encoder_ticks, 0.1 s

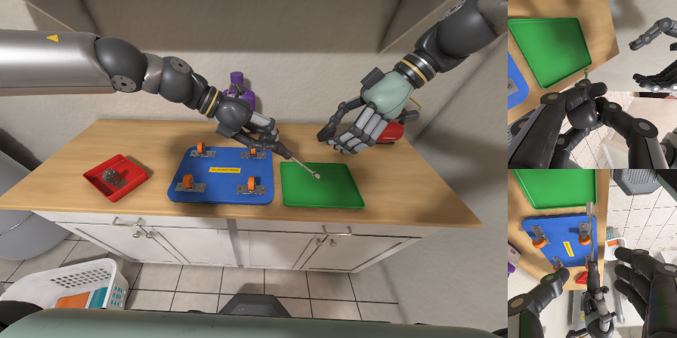R joints 141 56 -114 110 -65 50 -21, 472 -179 304, 0 54 -84, -100 0 0, 56, tips 0 -38 145, 23 35 146, 0 35 146, -23 35 146. L joints 132 45 -119 120 -16 28 -101, 472 -28 285, 4 -81 -59, -39 -55 74, 25, tips 0 11 145, 23 7 141, 0 -32 146, -23 10 142. Torso joints 696. Base. Camera 134 2 542, 68 3 -74, 4 -100 0
3657,2684,746,3300,1313,2615,1809,56,0,-38,145,23,35,146,0,35,146,-23,35,146,3549,2557,691,3413,1864,2363,895,25,0,11,145,23,7,141,0,-32,146,-23,10,142,696,0,0,2048

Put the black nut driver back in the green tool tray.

3623,2646,778,3327,1381,2580,1905,56,0,-38,145,23,35,146,0,35,146,-23,36,146,3508,2582,686,3433,1916,2331,857,10,0,-4,138,23,7,141,0,-6,139,-23,10,142,697,0,0,2048
